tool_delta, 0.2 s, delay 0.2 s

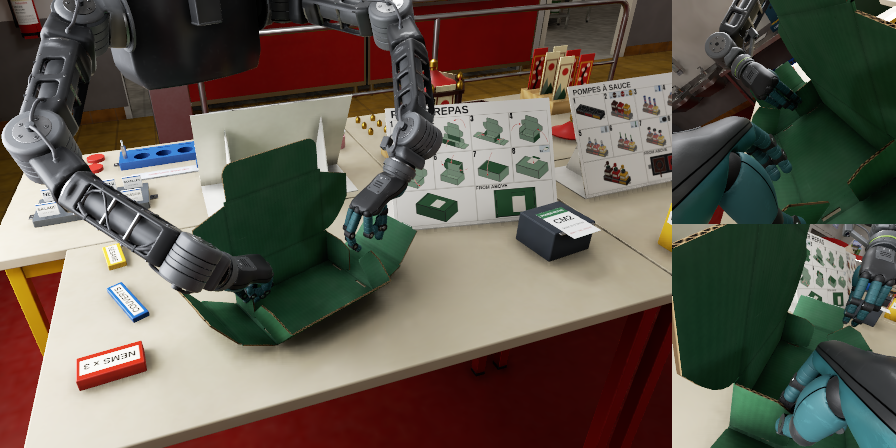R -186 615 776, -13 94 30, 78 -9 62, 0, tips 10 42 123, 18 53 126, 1 54 125, -10 36 65. L 46 556 870, -4 100 -3, 79 5 62, 47, tips 15 -16 125, 23 -78 126, 6 -78 125, -10 -40 66. Base. Camera 1474, -1 51 86, 100 3 0

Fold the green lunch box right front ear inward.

R501500502501492498500t500530485i501484493m503486493r500500500 L488500541499500500487t500494500i500509500m500508500r500500499 B500500500
